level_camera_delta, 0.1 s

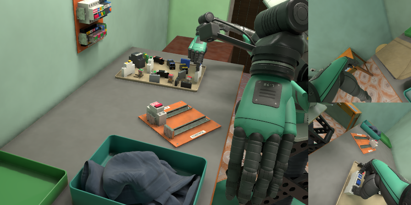R 234 547 1292, 0 100 0, -36 0 -93, 24, tips 15 19 124, 15 72 125, 6 44 71, -10 40 63, -21 39 57. L 143 302 339, 1 100 -1, 34 1 94, 96, tips 15 12 123, 21 -106 124, 4 -106 125, -13 -107 122, -28 -104 102. Base. Camera 628, 2 50 86, 100 -4 0

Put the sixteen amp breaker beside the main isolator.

R492463493501505499485t501518496i502483496m500500498r500500498l501501498 L500500500 B500500500
